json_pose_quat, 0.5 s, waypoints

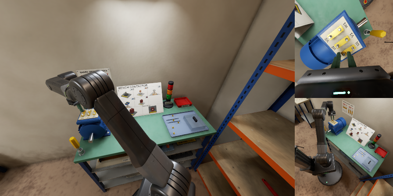R 243 646 256, 0 0 -100, -100 -6 0, 21. Base. Camera -89 37 739, 75 30 -59, 38 -93 0
{"arm": {"position": [0.243, 0.646, 0.256], "rotation": [0.002, -0.729, 0.685, 0.000], "gripper": 0.021}, "base": [0.000, 0.000, 0.000]}

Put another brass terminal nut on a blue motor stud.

{"arm": {"position": [0.313, 0.460, 0.246], "rotation": [-0.001, -0.870, 0.493, 0.001]}}
